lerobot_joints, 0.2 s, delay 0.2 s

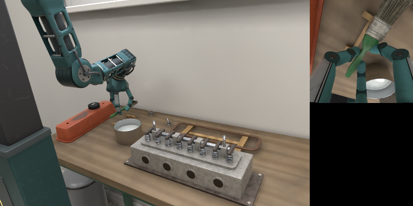R joints 1 4 90 40 -91 94, 409 65 76, 0 0 -100, -7 -100 0, 25, tips 0 -12 154, 22 13 153, -22 13 152. Torso joints 828. Base. Camera -377 -603 498, 79 49 -37, 49 -87 -10
{"j1.pos": 1.2, "j2.pos": 4.1, "j3.pos": 89.6, "j4.pos": 40.2, "j5.pos": -90.7, "j6.pos": 94.4, "grip.pos": 17, "thumb_x.pos": 0.0, "thumb_y.pos": -12.0, "thumb_z.pos": 154.2, "index_x.pos": 22.1, "index_y.pos": 12.7, "index_z.pos": 152.8, "middle_x.pos": -22.0, "middle_y.pos": 12.7, "middle_z.pos": 152.4, "t1.pos": 828.1, "forward.pos": 0.0, "left.pos": 0.0, "turn_left.pos": 0.0}

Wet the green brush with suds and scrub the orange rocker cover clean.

{"j1.pos": 6.0, "j2.pos": 4.2, "j3.pos": 98.8, "j4.pos": 44.5, "j5.pos": -99.3, "j6.pos": 112.5, "grip.pos": 17, "thumb_x.pos": 0.0, "thumb_y.pos": 17.1, "thumb_z.pos": 135.4, "index_x.pos": 19.6, "index_y.pos": 11.5, "index_z.pos": 152.6, "middle_x.pos": -19.6, "middle_y.pos": 11.7, "middle_z.pos": 151.9, "t1.pos": 828.1, "forward.pos": 0.0, "left.pos": 0.0, "turn_left.pos": 0.0}
